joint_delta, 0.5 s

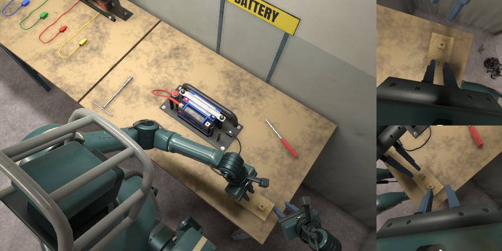R joints 71 94 -93 112 -65 46 -59, 372 -362 882, 27 50 -82, 87 -50 -2, 32. L joints 50 -15 -72 76 -132 77 -9, 352 -251 850, 2 -44 -90, -100 -3 0, 20. Torso joints 390. Base. Camera 115 -216 1861, 29 26 -92, 61 -79 -4

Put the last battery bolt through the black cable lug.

R500500500500500500500500 L491492490471495476488497 B500500500
